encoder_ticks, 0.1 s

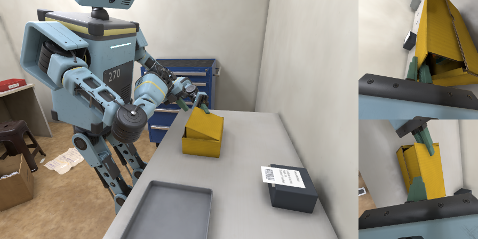R joints 68 17 -77 123 25 -96 -4, 397 23 160, 55 23 -80, 83 -1 56, 0. L joints 38 42 -49 101 105 -19 -137, 488 91 109, 48 -84 -23, -34 6 -94, 6. Torso joints 489. Base. Camera 595 -809 518, -24 87 -44, 97 25 -5
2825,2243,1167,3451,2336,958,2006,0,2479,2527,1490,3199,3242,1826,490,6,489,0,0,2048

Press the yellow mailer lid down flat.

2862,2245,1250,3363,2496,952,1938,0,2481,2528,1486,3197,3241,1821,494,0,489,0,0,2048
